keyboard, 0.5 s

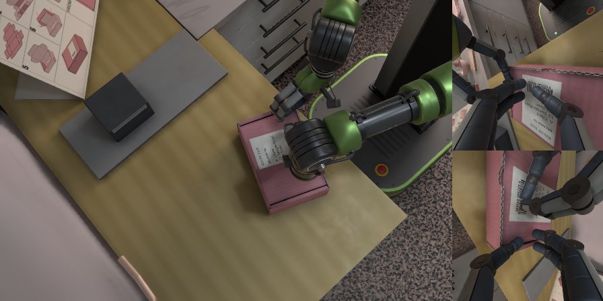R 40 1026 420, -59 72 -38, -60 -70 -40, 13, tips 0 -15 145, 12 16 146, -12 15 146. L 61 1024 357, -11 76 64, 13 65 -75, 9, tips 0 15 146, 12 -11 147, -12 -11 146. Base. Camera 1996, -8 95 31, 100 9 0

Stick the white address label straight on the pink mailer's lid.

R> z19 thumb 0 -1 0 L> d25 f5 s11 x3 thumb 0 -3 0
